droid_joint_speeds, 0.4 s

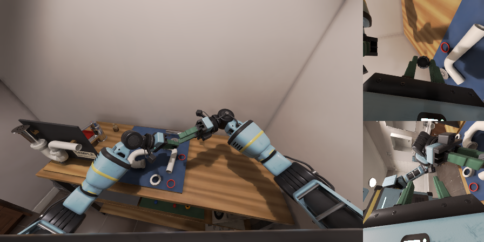R joints 59 23 -48 80 -51 79 -8, 432 -6 1087, -41 90 -13, 40 5 -92, 50. L joints 38 20 -32 99 65 -64 36, 493 30 968, 29 -78 -55, 14 60 -79, 31. Torso joints 512. Base. Camera 106 -1 1447, 77 -1 -64, -1 -100 0

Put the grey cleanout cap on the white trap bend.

[0.07, 0.00, -0.21, -0.26, 0.15, 0.06, 0.80, 0.54, -0.16, 0.32, 0.00, 0.52, 0.32, 0.21, -1.31, 0.77, 0.000, 0.000, 0.000, 0.000]
